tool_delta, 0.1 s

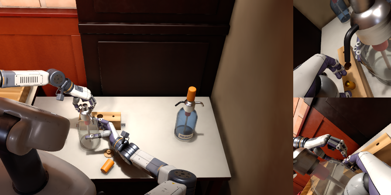R -212 1013 863, -99 0 11, 11 0 99, 89, tips 15 -8 124, 21 97 127, 4 95 126, -12 96 123, -28 104 102. L -256 1005 971, 0 100 0, -98 0 -20, 34, tips 15 -22 124, 24 -71 125, 6 -72 125, -10 -41 66, -22 -39 60. Base. Camera 1884, 2 69 73, 100 -4 0

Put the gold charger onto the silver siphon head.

R500500500500500500485t500527503i500493502m501485500r500494500l500500500 L500499518500500500499t500500500i500500500m500500500r500500499l501500500
